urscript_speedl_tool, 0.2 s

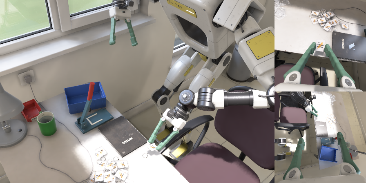R -42 670 1110, 14 73 -67, -73 -38 -57, 124. L 112 976 763, -57 68 -46, -63 0 78, 33. Camera 1044, 2 66 75, 100 -3 0

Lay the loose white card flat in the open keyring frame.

speedl(in_tool([0.000, 0.000, 0.000, 0.00, 0.00, 0.00]), a=5) # right
rq_move(0) # right
speedl(in_tool([0.007, 0.055, 0.023, 0.01, -0.07, -0.01]), a=5) # left
rq_move(187) # left
